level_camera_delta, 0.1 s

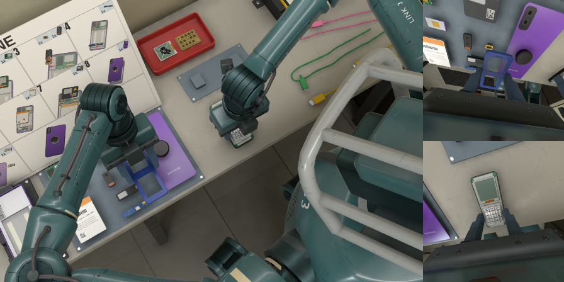R 56 1035 387, 0 100 0, 86 0 50, 43. L -139 990 284, 19 94 -29, 85 -1 53, 49. Base. Camera 1059, 0 94 33, 100 0 0

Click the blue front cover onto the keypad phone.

R500490500 L510500507500500500491 B500500500
